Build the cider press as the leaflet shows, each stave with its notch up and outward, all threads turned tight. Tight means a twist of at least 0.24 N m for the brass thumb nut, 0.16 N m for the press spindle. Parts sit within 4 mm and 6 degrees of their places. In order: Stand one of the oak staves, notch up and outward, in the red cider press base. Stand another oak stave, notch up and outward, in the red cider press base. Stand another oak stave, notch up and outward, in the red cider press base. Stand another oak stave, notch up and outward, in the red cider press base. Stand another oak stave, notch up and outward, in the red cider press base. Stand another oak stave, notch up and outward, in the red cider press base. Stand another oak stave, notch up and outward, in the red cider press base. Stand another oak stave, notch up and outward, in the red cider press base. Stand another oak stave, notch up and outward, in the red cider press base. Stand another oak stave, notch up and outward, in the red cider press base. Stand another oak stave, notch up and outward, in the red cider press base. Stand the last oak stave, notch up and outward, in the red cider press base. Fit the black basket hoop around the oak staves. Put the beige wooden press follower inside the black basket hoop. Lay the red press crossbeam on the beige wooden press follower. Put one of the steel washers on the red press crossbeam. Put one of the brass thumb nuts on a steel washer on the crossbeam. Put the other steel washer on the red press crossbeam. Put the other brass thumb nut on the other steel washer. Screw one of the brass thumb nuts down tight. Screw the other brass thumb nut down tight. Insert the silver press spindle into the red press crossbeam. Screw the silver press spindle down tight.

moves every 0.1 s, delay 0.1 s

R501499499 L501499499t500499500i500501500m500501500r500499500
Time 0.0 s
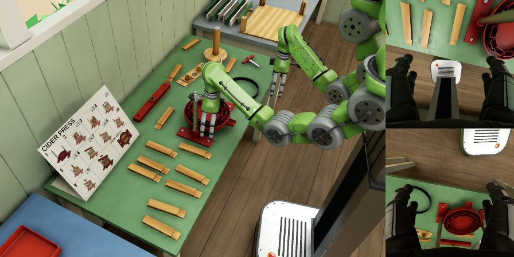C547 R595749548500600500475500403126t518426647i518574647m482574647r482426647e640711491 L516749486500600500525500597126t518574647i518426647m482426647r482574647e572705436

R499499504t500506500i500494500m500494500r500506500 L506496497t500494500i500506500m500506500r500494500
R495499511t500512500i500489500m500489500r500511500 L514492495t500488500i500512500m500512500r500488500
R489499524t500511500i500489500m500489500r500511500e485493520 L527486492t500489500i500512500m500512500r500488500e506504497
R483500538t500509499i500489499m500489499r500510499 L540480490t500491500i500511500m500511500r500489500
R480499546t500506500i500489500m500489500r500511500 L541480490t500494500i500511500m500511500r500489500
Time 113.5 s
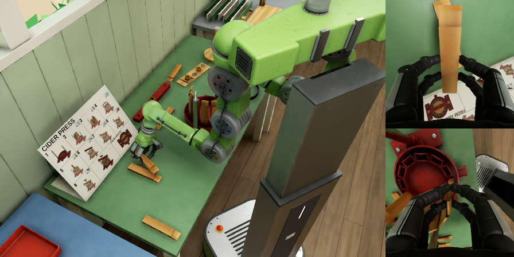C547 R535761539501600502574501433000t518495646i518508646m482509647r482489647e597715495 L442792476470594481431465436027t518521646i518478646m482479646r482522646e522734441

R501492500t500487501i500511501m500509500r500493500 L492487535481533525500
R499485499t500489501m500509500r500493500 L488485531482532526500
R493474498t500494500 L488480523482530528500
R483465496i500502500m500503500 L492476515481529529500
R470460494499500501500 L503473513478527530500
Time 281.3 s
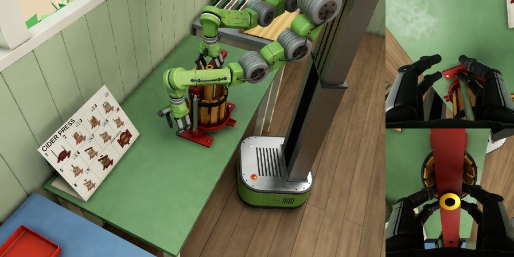C547 R516730550501600501589499455033t518476646i518525646m482525646r482476646e575687595 L482758488500600500439500580030t518523647i518477647m482477647r482523647e557698511

hold
R501497501499501501500
R501498501
R501500501
R502501501
R502502501
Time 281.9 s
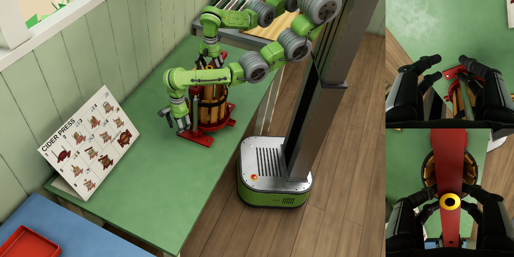C547 R516731549500600500589500454033t518476646i518525646m482525646r482476646e575688596 L482758488500600500439500580030t518523647i518477647m482477647r482523647e557698511

R502504501
R501503501
R501502501
hold
hold
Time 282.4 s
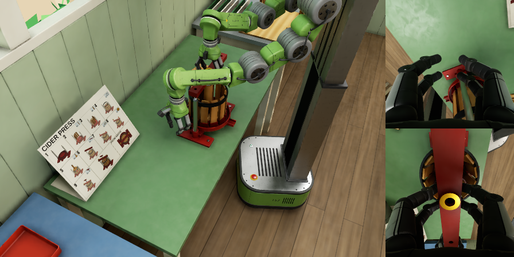C547 R516735549501600500589500454033t518476646i518525646m482525646r482476646e575690596 L482758488500600500439500580030t518523647i518477647m482477647r482523647e557698511

hold
R502500501
R502503501
R502509501
R501512501
R501514501
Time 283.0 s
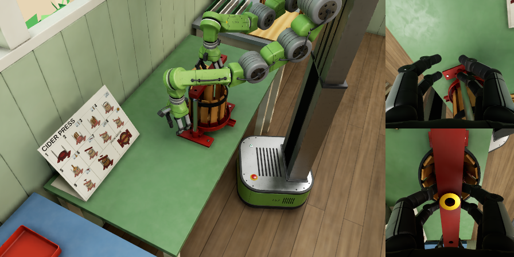C547 R516737549500600500589500454033t518476646i518525646m482525646r482476646e576691596 L482758488500600500439500580030t518523647i518477647m482477647r482523647e557698511

R501512502
R502507501
R502503501t500523491i500464483m500465484r500535484
Rt500508497i500487496m500487496r500513496
R502496502t500499500i500500501m500500501r500500501
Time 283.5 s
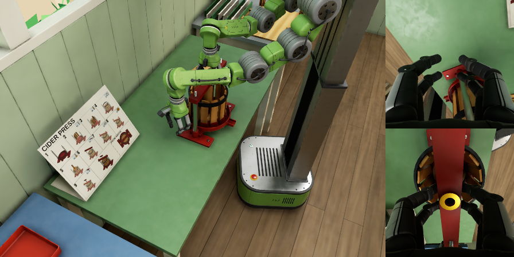C547 R516744549500600500589500454033t518476646i518525646m482525646r482476646e576695596 L482758488500600500439500580030t518523647i518477647m482477647r482523647e557698511

R501494501t500499500i500501500m500501500r500499500
R501491501t500499500i500501500m500501500r500499500
R502484501t500498500i500501499m500501499r500499499
R502479502t500494500i500505499m500505499r500494499
R501479501t500493500i500507500m500507500r500492500
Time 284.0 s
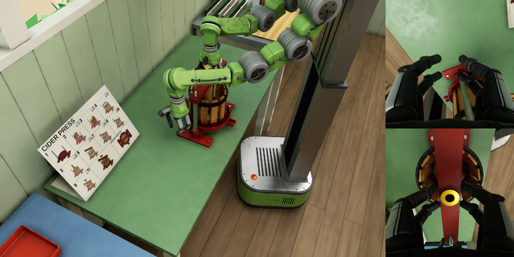C547 R516740549500600500589500454039t518473646i518528647m482527646r482473646e576693596 L482758488500600500439500580030t518523647i518477647m482477647r482523647e557698511

R501484501r500493500
R502491501
hold
hold
hold
Rt500497501i500502501m500502501r500498501
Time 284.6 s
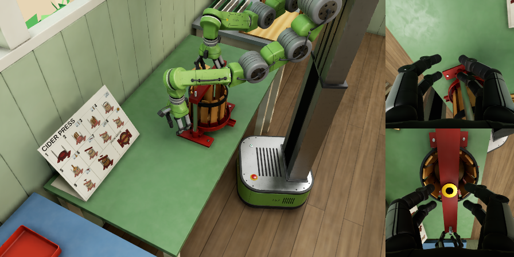C547 R516733549500600500589500454052t518466646i518534646m482534646r482465646e575690596 L482758488500600500439500580030t518523647i518477647m482477647r482523647e557698511

Rt500488504i500512503m500512503r500489503
Rt500476504i500526503m500526503r500475503
Rt500471501i500534500m500534500r500467500
Rt500475497i500528497m500528497r500471497
Rt500482496r500483497
Ri500507498m500507498
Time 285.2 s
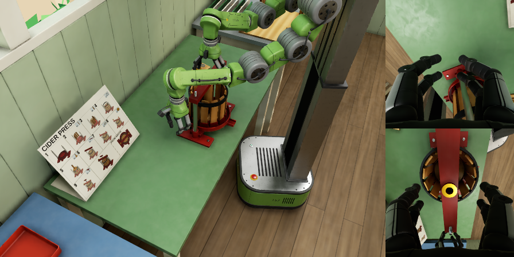C547 R516733549500600500589500454116t518435649i518567649m482567648r482433648e575690596 L482758488500600500439500580030t518523647i518477647m482477647r482523647e557698511

hold
Rt500499500
hold
R501499501t500511500i500494500m500494500r500506500
R501498501t500513500i500488500m500488500r500511500
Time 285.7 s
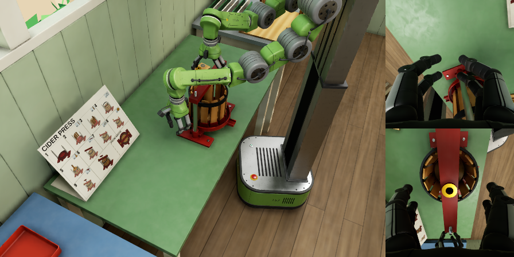C547 R516733549500600500589500454126t518425646i518574647m482574646r482426647e575690596 L482758488500600500439500580030t518523647i518477647m482477647r482523647e557698511

R499496506t500511500i500489500m500488500r500512500
R496492515t500508500i500490500m500489500r500511500
R492490530t500506500i500489500m500488500r500511500
R487488546t500505500i500489500m500488500r500511500
R486494559t500505500i500490500m500488500r500511500
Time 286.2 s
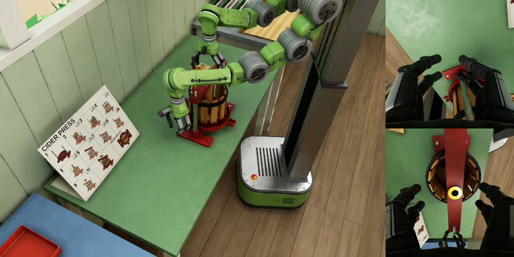C547 R514731556500600500589500454100t518442647i518558647m482557647r482442647e575688599 L482758488500600500439500580030t518523647i518477647m482477647r482523647e557698511

R487503565t500506499i500489499m500488496r500511498
R492512567501500500500t500507500i500489496m500488492r500511494
R496518567t500508500i500489491m500487487r500512489
R501523565t500509498i500487485m500488488r500513486
R505528563t500509494i500489487m500489491r500511489e517512523
